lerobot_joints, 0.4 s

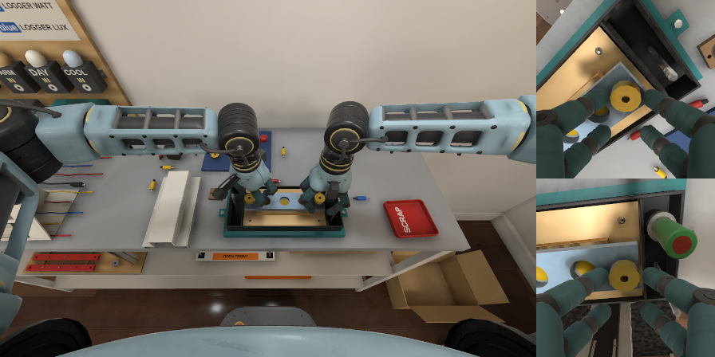R joints 100 43 -110 117 -84 76 -13, 380 -128 890, -10 1 -99, -9 -100 0, 28, tips 19 -22 131, 19 22 131, -19 22 131, -19 -21 131. L joints 88 29 -97 111 -98 78 131, 412 33 890, 7 -7 -99, 67 74 0, 28, tips 19 22 131, 19 -22 131, -19 -21 131, -19 21 131. Torso joints 673. Base. Head 0 55. Camera 126 0 1362, 57 0 -82, 0 -100 0
{"right_j1.pos": 99.8, "right_j2.pos": 42.7, "right_j3.pos": -110.0, "right_j4.pos": 117.2, "right_j5.pos": -83.6, "right_j6.pos": 76.0, "right_j7.pos": -13.3, "right_grip.pos": 25, "right_thumb_x.pos": 18.6, "right_thumb_y.pos": -22.1, "right_thumb_z.pos": 130.9, "right_index_x.pos": 18.6, "right_index_y.pos": 22.0, "right_index_z.pos": 131.3, "right_middle_x.pos": -18.6, "right_middle_y.pos": 21.7, "right_middle_z.pos": 130.8, "right_ring_x.pos": -18.6, "right_ring_y.pos": -21.5, "right_ring_z.pos": 131.0, "left_j1.pos": 88.5, "left_j2.pos": 28.8, "left_j3.pos": -97.5, "left_j4.pos": 110.6, "left_j5.pos": -98.0, "left_j6.pos": 78.3, "left_j7.pos": 130.8, "left_grip.pos": 25, "left_thumb_x.pos": 18.7, "left_thumb_y.pos": 22.0, "left_thumb_z.pos": 130.8, "left_index_x.pos": 18.6, "left_index_y.pos": -21.8, "left_index_z.pos": 130.9, "left_middle_x.pos": -18.6, "left_middle_y.pos": -21.2, "left_middle_z.pos": 130.8, "left_ring_x.pos": -18.6, "left_ring_y.pos": 21.4, "left_ring_z.pos": 130.9, "t1.pos": 673.0, "forward.pos": 0.0, "left.pos": 0.0, "turn_left.pos": 0.0, "pan.pos": 0.0, "tilt.pos": 55.1}

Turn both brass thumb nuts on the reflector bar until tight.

{"right_j1.pos": 100.4, "right_j2.pos": 42.9, "right_j3.pos": -110.7, "right_j4.pos": 117.4, "right_j5.pos": -83.3, "right_j6.pos": 73.1, "right_j7.pos": 10.4, "right_grip.pos": 7, "right_thumb_x.pos": 18.6, "right_thumb_y.pos": -19.1, "right_thumb_z.pos": 130.9, "right_index_x.pos": 18.6, "right_index_y.pos": 17.0, "right_index_z.pos": 131.3, "right_middle_x.pos": -18.6, "right_middle_y.pos": 17.7, "right_middle_z.pos": 130.8, "right_ring_x.pos": -18.6, "right_ring_y.pos": -16.5, "right_ring_z.pos": 131.0, "left_j1.pos": 89.1, "left_j2.pos": 29.0, "left_j3.pos": -98.2, "left_j4.pos": 110.6, "left_j5.pos": -95.5, "left_j6.pos": 76.5, "left_j7.pos": 106.3, "left_grip.pos": 8, "left_thumb_x.pos": 18.7, "left_thumb_y.pos": 18.0, "left_thumb_z.pos": 130.8, "left_index_x.pos": 18.6, "left_index_y.pos": -16.8, "left_index_z.pos": 130.9, "left_middle_x.pos": -18.6, "left_middle_y.pos": -17.2, "left_middle_z.pos": 130.8, "left_ring_x.pos": -18.6, "left_ring_y.pos": 17.4, "left_ring_z.pos": 130.9, "t1.pos": 673.0, "forward.pos": 0.0, "left.pos": 0.0, "turn_left.pos": 0.0, "pan.pos": 0.1, "tilt.pos": 55.1}
